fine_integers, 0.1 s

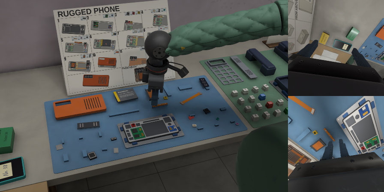R 734 -178 811, 0 0 -100, -84 54 0, 21. L 784 424 998, 0 0 -100, 0 -100 0, 110. Camera 34 266 1506, 67 -38 -64, -47 -88 4
73449,-17831,81089,15113,-27519,-45,2122,78358,42362,99755,31415,6,-25,11000

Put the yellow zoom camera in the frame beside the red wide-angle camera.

74329,-19909,81067,9319,-29966,94,2122,78351,42376,99722,31410,-2,-35,11000
